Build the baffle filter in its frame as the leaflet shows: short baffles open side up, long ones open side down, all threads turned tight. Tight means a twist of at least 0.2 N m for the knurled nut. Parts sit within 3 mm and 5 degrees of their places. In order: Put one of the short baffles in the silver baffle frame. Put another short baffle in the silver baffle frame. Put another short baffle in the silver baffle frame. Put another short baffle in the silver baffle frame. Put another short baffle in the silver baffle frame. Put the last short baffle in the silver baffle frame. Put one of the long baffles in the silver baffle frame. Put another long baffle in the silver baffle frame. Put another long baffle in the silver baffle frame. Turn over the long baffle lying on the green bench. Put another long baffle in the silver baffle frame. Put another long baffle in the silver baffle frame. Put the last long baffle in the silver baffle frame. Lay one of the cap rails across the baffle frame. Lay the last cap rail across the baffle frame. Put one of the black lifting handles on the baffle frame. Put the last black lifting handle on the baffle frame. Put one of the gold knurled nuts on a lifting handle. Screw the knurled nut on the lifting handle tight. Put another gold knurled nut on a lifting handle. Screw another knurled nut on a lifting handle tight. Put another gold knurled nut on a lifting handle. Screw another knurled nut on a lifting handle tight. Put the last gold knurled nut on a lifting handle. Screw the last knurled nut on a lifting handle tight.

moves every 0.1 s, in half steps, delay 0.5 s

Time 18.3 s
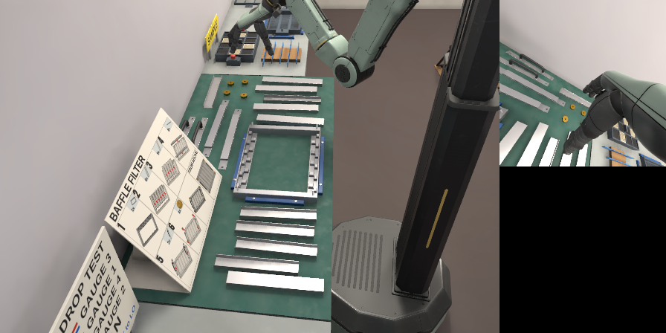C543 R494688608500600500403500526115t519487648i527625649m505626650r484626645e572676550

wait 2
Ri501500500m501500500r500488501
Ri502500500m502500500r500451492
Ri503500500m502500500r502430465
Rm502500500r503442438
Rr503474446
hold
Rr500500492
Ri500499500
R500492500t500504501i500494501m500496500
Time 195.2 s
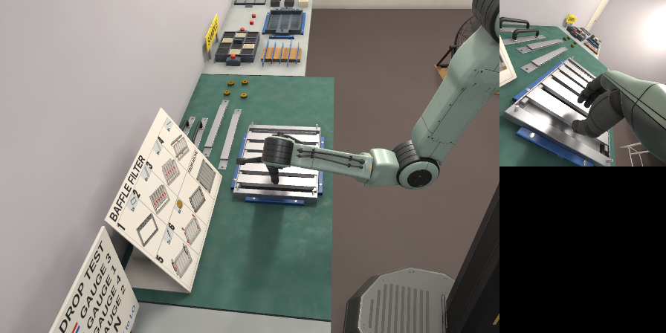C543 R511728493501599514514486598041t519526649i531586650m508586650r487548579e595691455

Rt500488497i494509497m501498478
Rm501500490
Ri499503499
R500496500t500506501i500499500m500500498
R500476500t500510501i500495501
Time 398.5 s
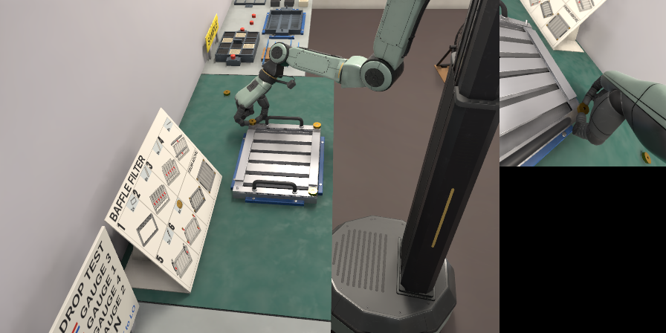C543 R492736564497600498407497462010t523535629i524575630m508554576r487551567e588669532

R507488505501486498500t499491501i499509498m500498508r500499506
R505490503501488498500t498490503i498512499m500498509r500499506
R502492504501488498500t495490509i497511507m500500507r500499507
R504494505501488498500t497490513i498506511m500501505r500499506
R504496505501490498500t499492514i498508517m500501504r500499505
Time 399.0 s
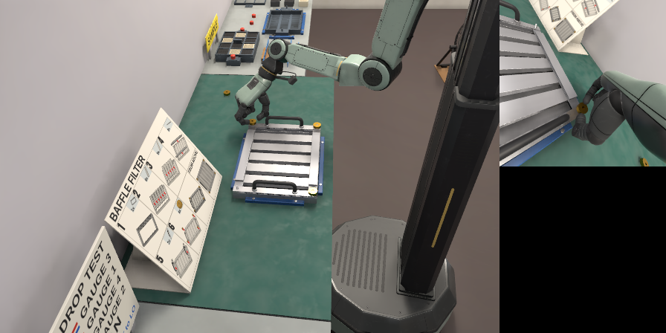C543 R493734565498600499411498454015t523532629i523580631m508554576r487551567e587669533

R505498503501492498500t502494510i500502512
R505498503i500501506
R507500505500498500500t502499502i500501502
R512500504
R517500504t501499500
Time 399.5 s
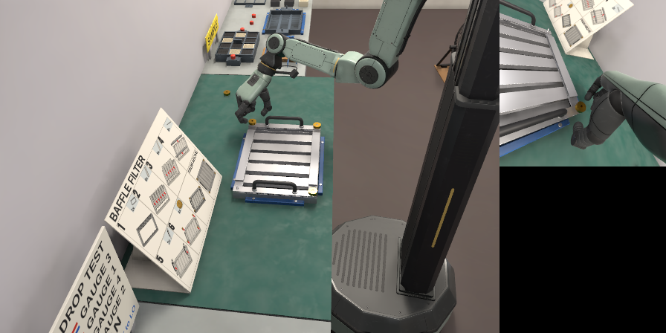C543 R494731566499600500417500444038t519517638i520596637m508552587r487549577e585668535

R511500513t498499500
R504500522
R503500527i500496500
R507500525i500493500
R513500519i501491501
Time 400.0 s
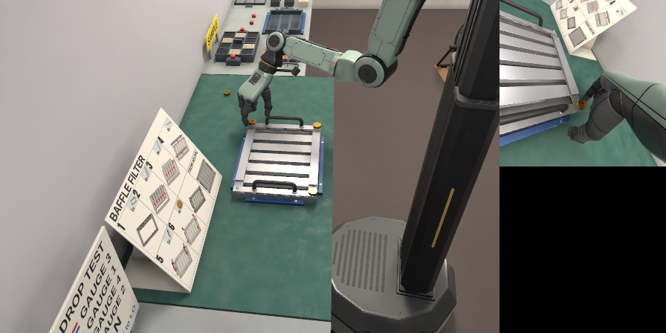C543 R496731567500600501420500440047t521511649i519601650m508553589r487549580e585668535

R520500514i502490501
R524500507i502490501
R527502500
R526502491i502496500
R520500485i501500500
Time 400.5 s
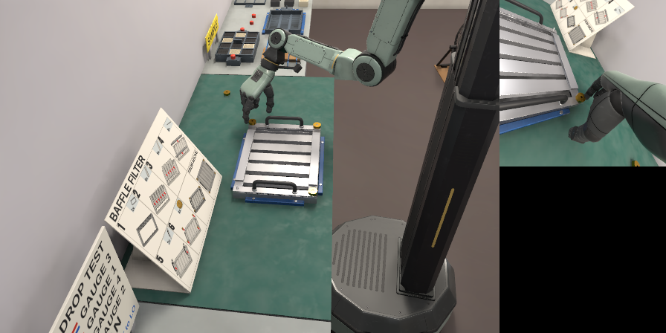C543 R498731572500600501420500440050t519510649i518607649m508553589r487549580e584668537

R513500482i500504500
R507502480i499505500
R499500480
R493500478i499505500
R488500479
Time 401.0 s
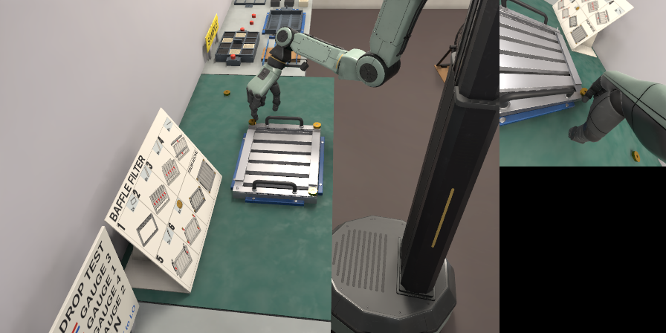C543 R504731574500600501420500441045t519510649i520596650m508553589r487549580e587668536

R483502483i500509499
R474502491i499510499
R473500500500500500500i499509499
R474498509i498508499
R476498517
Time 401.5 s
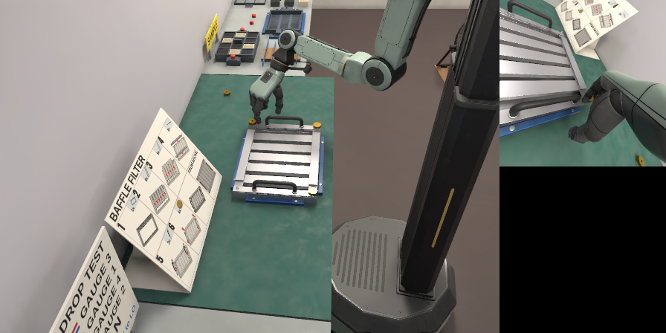C543 R506731569500600501420501440045t520510649i520595650m508553589r487549580e590669532

R482498522i498500500
R491500523i498497501
R499500522i499495501
R507500522i500493501
R513500519i501493501
